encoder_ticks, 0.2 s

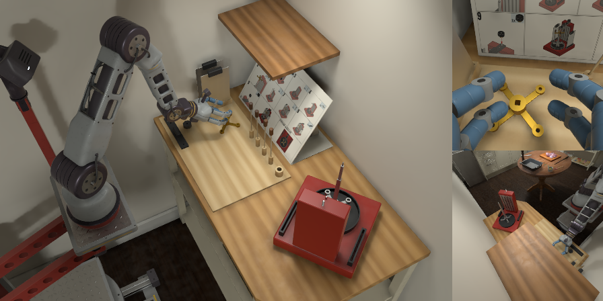R joints -24 36 133 20 -45 85, 855 185 107, 82 10 -57, 12 -99 0, 43, tips 18 -30 146, 18 30 147, -18 30 147, -18 -30 147. Torso joints 391. Base. Camera 336 -1010 1421, 26 59 -77, 89 -45 -5
1775,2458,3557,2279,1540,3017,43,18,-30,146,18,30,147,-18,30,147,-18,-30,147,391,0,0,2048

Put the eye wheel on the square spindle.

1772,2491,3533,2253,1532,3026,44,18,-30,147,18,30,147,-18,30,147,-18,-30,147,391,0,0,2048
